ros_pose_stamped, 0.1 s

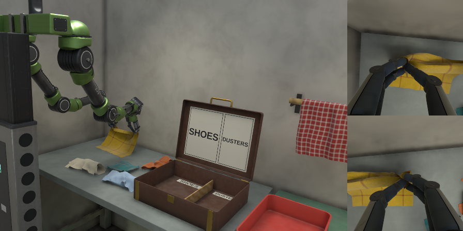R 714 -10 930, 31 0 -95, 0 -100 0, 0, tips 0 -6 147, 12 6 148, -12 7 147. L 714 198 929, 31 0 -95, 0 -100 0, 0, tips 0 6 146, 12 -6 147, -12 -6 146. Base. Camera -783 -1378 1532, 80 56 -23, 58 -81 5
right_pose: {position: {x: 0.7139, y: -0.0102, z: 0.9303}, orientation: {x: 0.987, y: 0.001, z: 0.159, w: 0.001}}
right_gripper: {position: 0.0000}
right_thumb: {thumb_x: 0.0000, thumb_y: -0.0055, thumb_z: 0.1466}
right_index: {index_x: 0.0115, index_y: 0.0059, index_z: 0.1477}
right_middle: {middle_x: -0.0115, middle_y: 0.0067, middle_z: 0.1473}
left_pose: {position: {x: 0.7138, y: 0.1983, z: 0.9289}, orientation: {x: 0.987, y: -0.001, z: 0.159, w: 0.001}}
left_gripper: {position: 0.0000}
left_thumb: {thumb_x: 0.0000, thumb_y: 0.0063, thumb_z: 0.1458}
left_index: {index_x: 0.0115, index_y: -0.0061, index_z: 0.1467}
left_middle: {middle_x: -0.0115, middle_y: -0.0065, middle_z: 0.1465}
base: {forward: 0.0000, left: 0.0000, turn_left: 0.000}

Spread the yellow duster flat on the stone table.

right_pose: {position: {x: 0.7140, y: -0.0103, z: 0.9694}, orientation: {x: 0.986, y: 0.000, z: 0.168, w: 0.000}}
right_thumb: {thumb_x: 0.0000, thumb_y: 0.0115, thumb_z: 0.1381}
right_index: {index_x: 0.0115, index_y: -0.0072, index_z: 0.1418}
right_middle: {middle_x: -0.0115, middle_y: -0.0054, middle_z: 0.1418}
left_pose: {position: {x: 0.7139, y: 0.1982, z: 0.9680}, orientation: {x: 0.986, y: -0.001, z: 0.168, w: -0.001}}
left_thumb: {thumb_x: 0.0000, thumb_y: -0.0085, thumb_z: 0.1385}
left_index: {index_x: 0.0115, index_y: 0.0045, index_z: 0.1413}
left_middle: {middle_x: -0.0115, middle_y: 0.0045, middle_z: 0.1418}
base: {forward: -0.0001, left: 0.0000, turn_left: 0.000}
